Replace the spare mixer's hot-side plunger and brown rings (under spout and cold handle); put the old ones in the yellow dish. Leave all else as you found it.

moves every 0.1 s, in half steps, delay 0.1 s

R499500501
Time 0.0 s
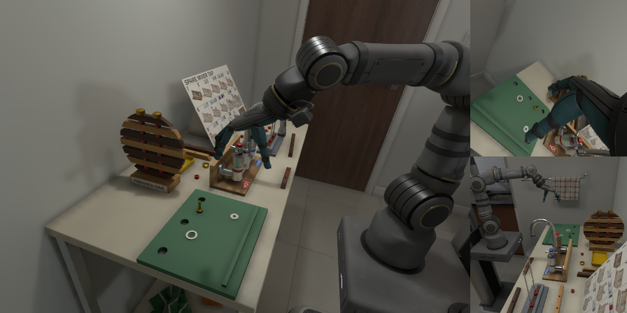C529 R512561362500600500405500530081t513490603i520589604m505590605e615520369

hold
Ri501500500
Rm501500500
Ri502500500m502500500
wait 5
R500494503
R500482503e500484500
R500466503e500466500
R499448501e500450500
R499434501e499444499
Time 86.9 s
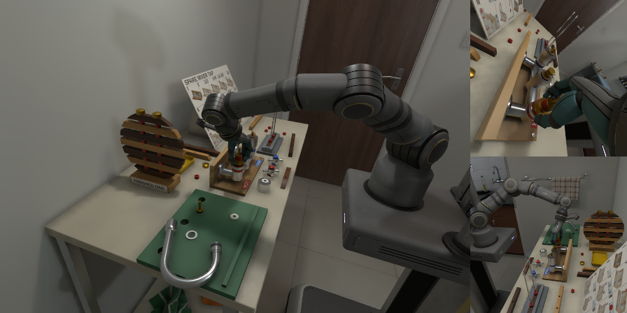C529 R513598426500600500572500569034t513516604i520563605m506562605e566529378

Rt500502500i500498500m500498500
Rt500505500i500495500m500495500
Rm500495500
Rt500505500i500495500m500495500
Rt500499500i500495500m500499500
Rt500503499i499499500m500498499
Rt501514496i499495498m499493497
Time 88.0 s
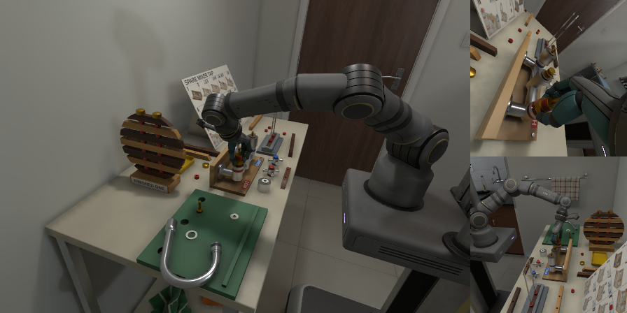C529 R513598426500600500571500570023t512522604i521557605m505557604e566529378

R500498503500384500500t502519495
R500498503500368500500t503521493i498489497m500490497
R500498503500364500500t503523492m500490496
R499498501500362500500t504525490i498488496m500489495
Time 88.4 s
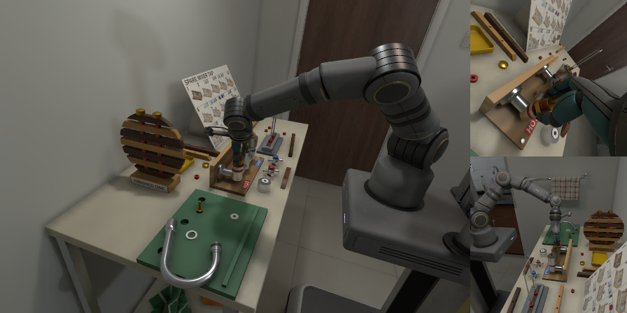C529 R513598426500600500518500598023t512521604i520556605m505556605e575519374

R499500501500362500500
R500500500499364499500t503526491
R499500499497382500500
R499500499499402501500
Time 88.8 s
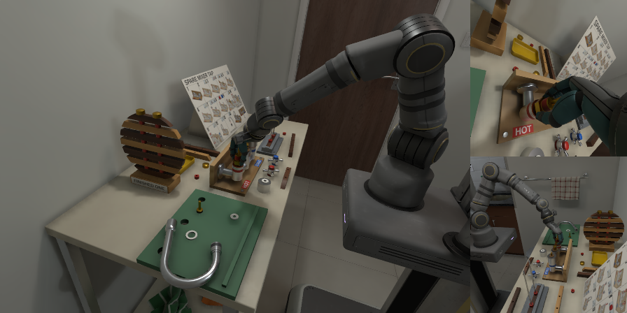C529 R513598426501600500444501583022t513522604i520557605m504556604e587507380

R499500499499420501500
R499500499500428500500
R499500499500436500500
R499500499500442500500
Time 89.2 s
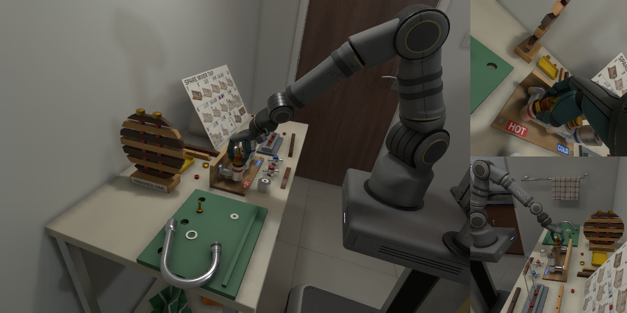C529 R513598426501600500413501549022t513523604i520558605m504556605e593501394

R499500499499446501500e521500584
R499500499499446501500
R499500499497446500500
R499500499499434499500e521522598
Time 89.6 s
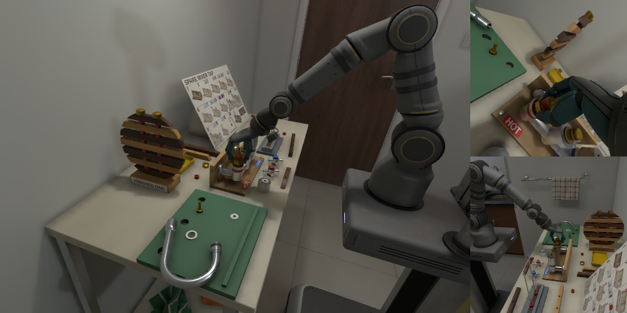C529 R513598426500600501401500515022t513523604i520558605m504556605e598501411

R497500497496414499500t502523491i498486496e520534611
R497498497497396500500
R497498497496380502500
R497498497496370502500
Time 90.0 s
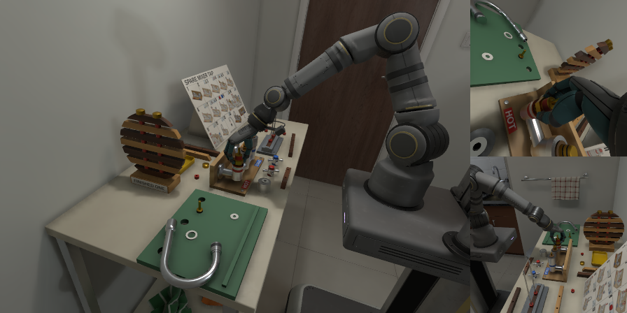C529 R513598426501600502407502463022t512522604i520557605m504556604e600507428

R499498499494364500500
R499498499496362499500
R501498499496362499500
R501498499499362499500
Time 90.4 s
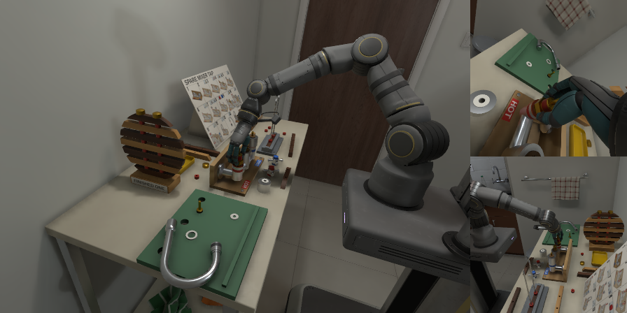C529 R512598426500600501459501409022t512521604i520556605m504556604e593522441

R501500499499362499500
R501500499499378499500
R503500500498418496500
hold
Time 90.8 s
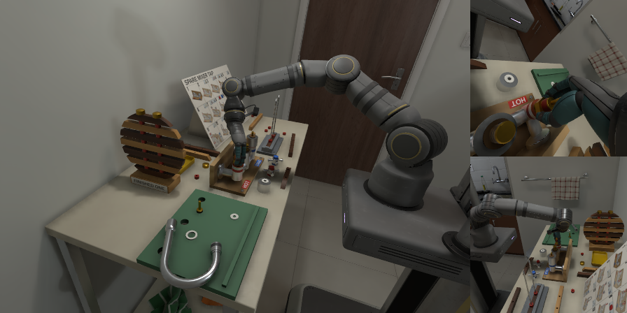C529 R512598426499600501521501402022t512522604i520556605m504555604e581533441

R503500500500486497500
Rt502523492i499489496m501491497
Rt501520494i499490497m501493498
Rt501518495i499491498
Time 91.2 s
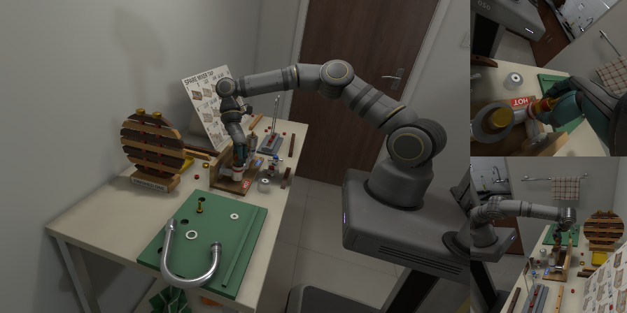C529 R512598426500600500532501405022t512522604i520556605m505556605e577536439

Rt501508498i499496499m500497499
R503500500500498500500t501500500i499500500m499500500
Rt501499500i500501500m499501500
R501500501500502500500t500499500i500502500m499502500
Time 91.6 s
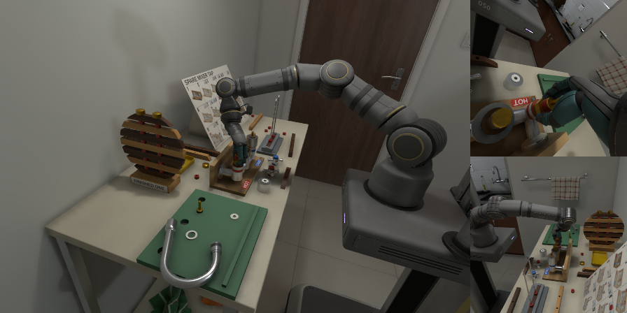C529 R513598426500600500532501405025t512519604i520557605m505556605e577536439

R501500501500536500500t500499500i500503500m500502500
R500498500500578500500t500496500i500505500m500505500
R500498500500614500500t501496500m501504500
R501498501499630499500i500502500
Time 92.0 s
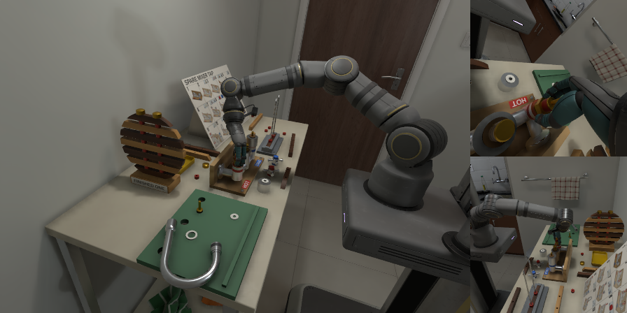C529 R512598426500600501509501400032t512516604i520561605m504560605e581533441

R501498501497638500500t501500500
R501498501499638501500m500501500
R501498501499640501500m500501500
R501500501500638500500
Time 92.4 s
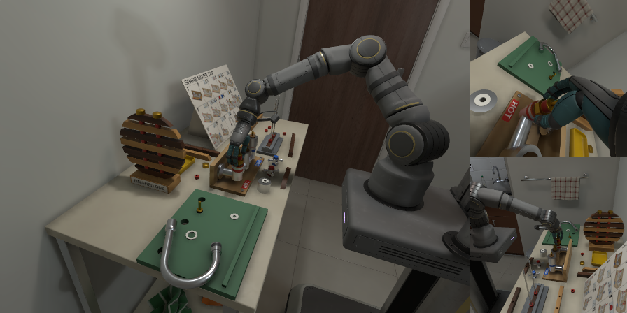C529 R512598426500600501438501422035t513515604i520562605m505562605e595519440

R501502501500634500500
R500504503500628500500
R500500503501612501500
R499496504502588504500
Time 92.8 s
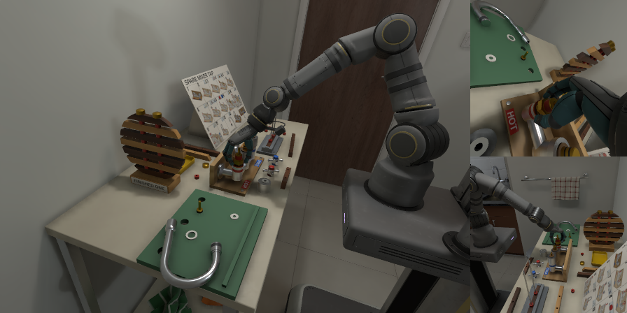C529 R513599426502600500401502485035t513516604i520562605m505563605e600506425

R497492503502568504500e483478403
R499494501500558503500e484488414
R499496501500554500500
R499496501500556500500
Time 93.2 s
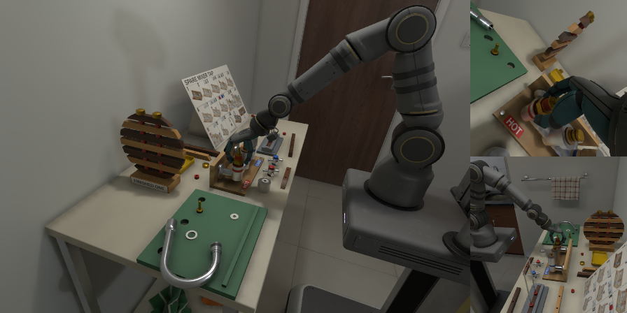C529 R513599426501600500404501529035t513516604i520562605m505563605e596501405

R499496501500560500500e478506409
R499496501501566501500e478510415
R497494503503570500500
R497496503503582500500
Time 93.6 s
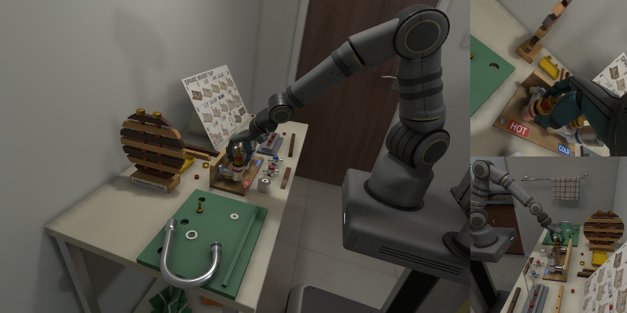C529 R513599425501600499417502556035t513516604i520562605m505563605e593501394

R496496504503602500500
R497496503503620503500
R497496500503632503500
R499498499501636501500
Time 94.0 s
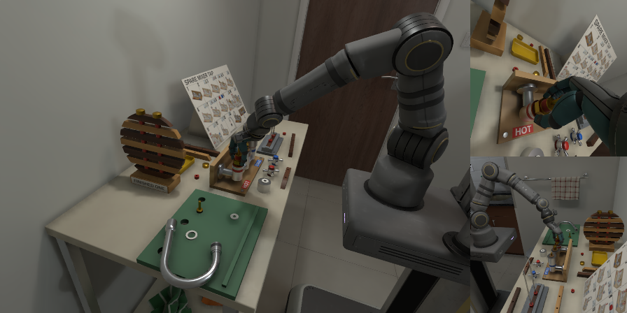C529 R513598426500600499470501595035t513516604i520562605m505563605e585509378

R501500499500638500500
R501502499500638500500
R501502499500636500500
R501502499500616497500
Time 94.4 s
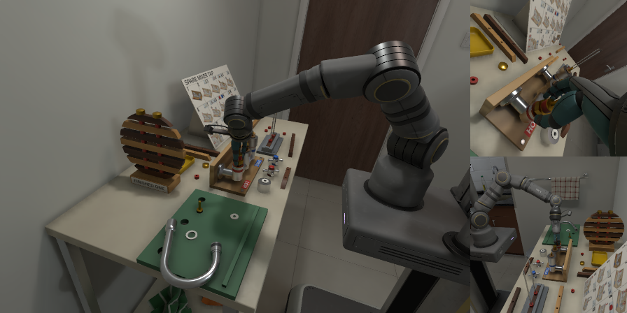C529 R512598426499600500546501589035t513516604i520562605m505563605e572522375

R503502500500576497500
hold
hold
hold
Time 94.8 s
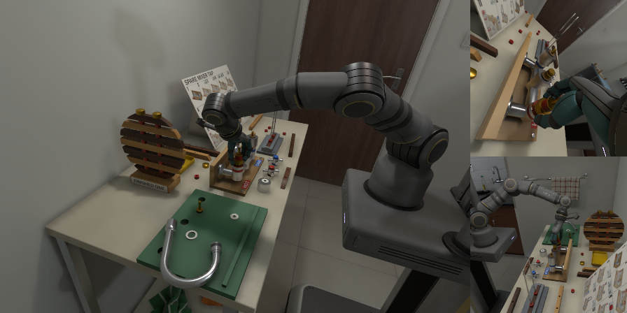C529 R513598426500600500572500569035t513516604i520562605m505563605e566529379

hold
Rt500502500i500499500m500498500
Rt500505500i500496500m500495500
hold
Rt500504500i500496500m500495500
Rt500499500i500496500m500495500
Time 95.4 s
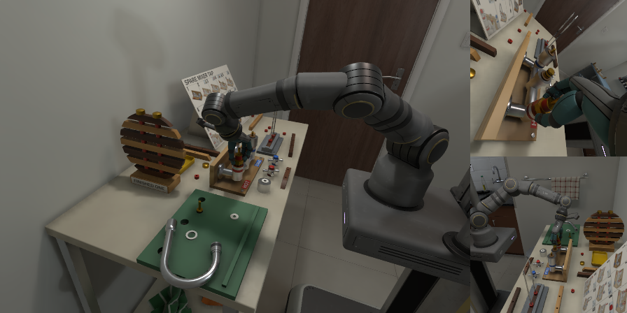C529 R513598426500600500572500569029t513518604i520560605m505559605e566529379

Ri500496500m500498500
Rt501505499i500499500
Rt502517496i499495499m500495498
Rt502522495i499493498m500492497
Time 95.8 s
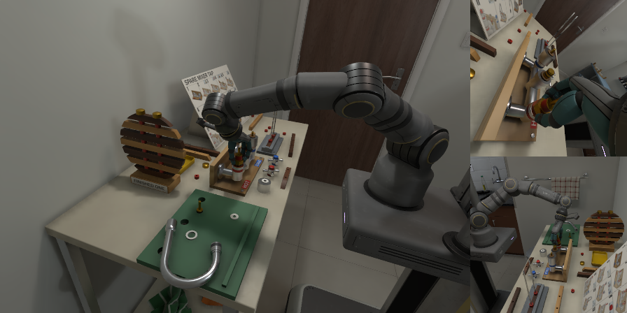C529 R513598426500600500572500569025t513519604i520557605m505557605e566529379

Rt502519495i499492498
R500500503500496500500t502520494i499490497m500490496
R500498503499462501500
R500498503499420501500t503521493i498489497m500489496
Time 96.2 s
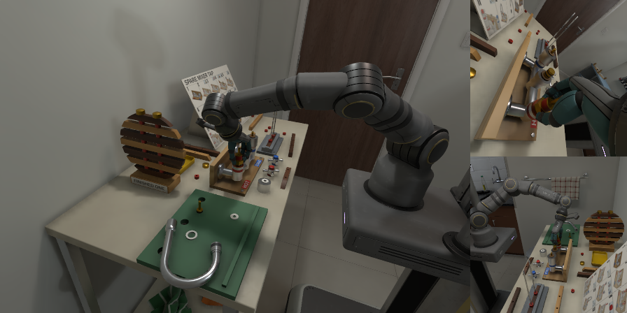C529 R513598426500600500571500570023t512521604i520557605m505556605e566529379

R500498503500386500500t503524492i498488497m500488496
R500498503500368500500t504526491i498487496m500487495
R499498501500362500500
R499498501500362500500t504527490
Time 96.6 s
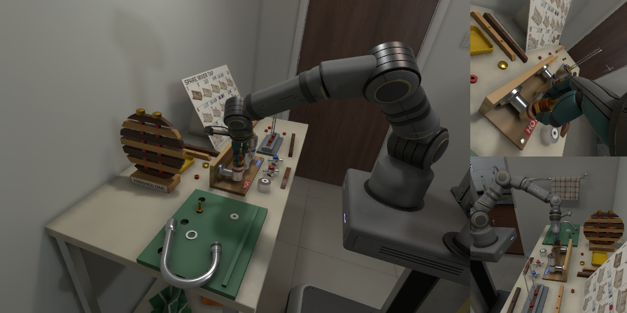C529 R513598426500600500518500598023t512521604i520556605m505555605e575519374

R499500501500362500500
R499500499500364500500
R499500499500380500500
R499500499500402500500
